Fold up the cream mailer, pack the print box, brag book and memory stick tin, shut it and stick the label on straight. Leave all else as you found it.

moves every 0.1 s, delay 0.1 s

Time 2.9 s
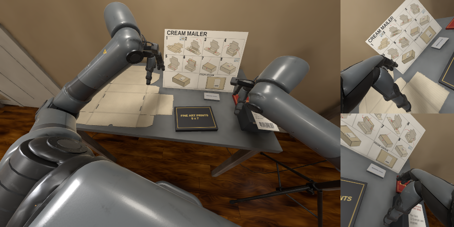C552 R570588334500600500538500592096t517487622i529606624m506607625r482607621e617570245 L482571360500600500461500408096t517513622i529394623m506393625r482393621e404576309 E523552

hold
R500499500 L500499500
R500496500e500496500 L500496500e500496500
R500491500e500491500 L500491500e500491500
R500487500e500487500 L500487500e500487500
R500484499e500483500 L500484499e500484500
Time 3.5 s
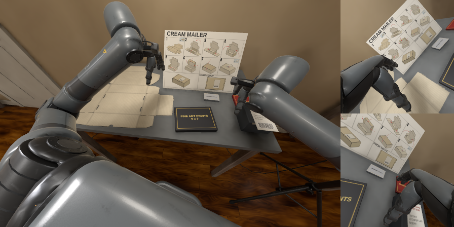C552 R570588334500600500538500592096t517487622i529606624m506607625r482607621e617569245 L482570360500600500461500408096t517513622i529394623m506393625r482393621e404575309 E523552

R500480499e500481500 L500480499e500481500
R500476500e500479501 L500476500e501478501
R500475500e500478501 L500475500e501477502
R500476500e500478501 L500477500e501478502
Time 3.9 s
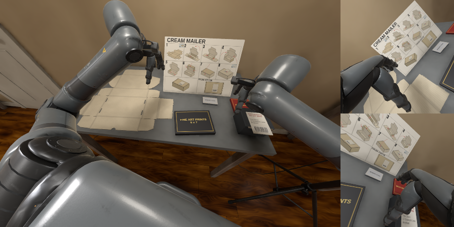C552 R570587334500600500538500592096t517487622i529606624m506607625r482607621e617568246 L482569360500600500461500408096t517513622i529394623m506393625r482393621e404574310 E523552

R500480500e500480500 L500481500e500481500
R500480500e500480500 L500480500e500480500
R500482500e500481500 L500481499e500480500
R500482500e500482500 L500481500e500481500
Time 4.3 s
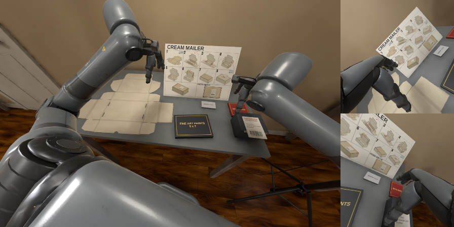C552 R570586334500600500538500592096t517487622i529606624m506607625r482607621e617568246 L482569360500600500461500408096t517513622i529394623m506393625r482393621e404574310 E523552

R500481500e500481500 L500481500e500481500
R500480500e500480500 L500480500e500481500
R500480500e500481500 L500481500e500481499
R500480499e500480500 L500480500e500480500
